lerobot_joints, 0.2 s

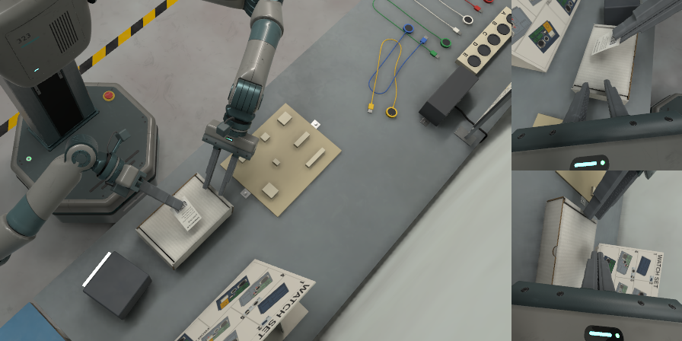R joints 62 33 -57 131 -150 84 -23, 652 -59 123, 78 35 -51, 54 1 84, 0. L joints 83 39 -79 101 -87 57 -10, 677 50 85, 24 -63 -74, -94 -35 0, 32. Torso joints 610. Base. Camera 1005 -296 1395, -20 32 -93, 72 69 8
{"right_j1.pos": 62.0, "right_j2.pos": 33.4, "right_j3.pos": -57.5, "right_j4.pos": 131.0, "right_j5.pos": -149.8, "right_j6.pos": 84.4, "right_j7.pos": -23.2, "right_grip.pos": 0, "left_j1.pos": 83.4, "left_j2.pos": 39.4, "left_j3.pos": -78.5, "left_j4.pos": 101.0, "left_j5.pos": -87.1, "left_j6.pos": 56.5, "left_j7.pos": -10.1, "left_grip.pos": 25, "t1.pos": 609.5, "forward.pos": 0.0, "left.pos": 0.0, "turn_left.pos": 0.0}

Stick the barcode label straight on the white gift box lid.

{"right_j1.pos": 61.3, "right_j2.pos": 33.4, "right_j3.pos": -57.8, "right_j4.pos": 130.8, "right_j5.pos": -150.6, "right_j6.pos": 83.7, "right_j7.pos": -23.3, "right_grip.pos": 0, "left_j1.pos": 83.4, "left_j2.pos": 39.4, "left_j3.pos": -78.5, "left_j4.pos": 101.0, "left_j5.pos": -87.1, "left_j6.pos": 56.5, "left_j7.pos": -10.1, "left_grip.pos": 25, "t1.pos": 609.5, "forward.pos": 0.0, "left.pos": 0.0, "turn_left.pos": 0.0}
